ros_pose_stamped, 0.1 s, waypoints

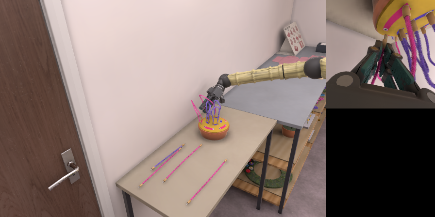R 926 -287 122, 17 86 -49, -72 45 54, 6. Base. Camera 282 865 847, 56 -68 -48, -79 -61 -8
pose: {position: {x: 0.9256, y: -0.2872, z: 0.1215}, orientation: {x: -0.302, y: 0.807, z: 0.432, w: 0.266}}
gripper: {position: 0.0065}
base: {forward: 0.0000, left: 0.0000, turn_left: 0.000}

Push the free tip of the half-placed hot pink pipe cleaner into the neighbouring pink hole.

pose: {position: {x: 0.9257, y: -0.2872, z: 0.1175}, orientation: {x: -0.302, y: 0.807, z: 0.431, w: 0.266}}
gripper: {position: 0.0000}
base: {forward: -0.0001, left: 0.0000, turn_left: -0.001}
